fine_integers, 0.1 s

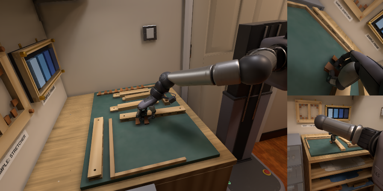R 59 -676 25, 8 -7 -99, -6 -100 6, 5, tips 15 26 91, 15 51 91, 6 37 56, -8 35 50. Base. Camera 620 -771 449, -87 15 -46, 21 98 -8
5927,-67638,2462,30735,-899,1336,478,1534,2623,9069,1501,5063,9150,568,3660,5613,-845,3518,4996,0,0,0

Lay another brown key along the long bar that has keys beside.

6086,-67624,2559,30779,-914,1540,91,1472,2856,8922,1501,4882,9033,566,3662,5604,-843,3521,4987,23,-16,-1
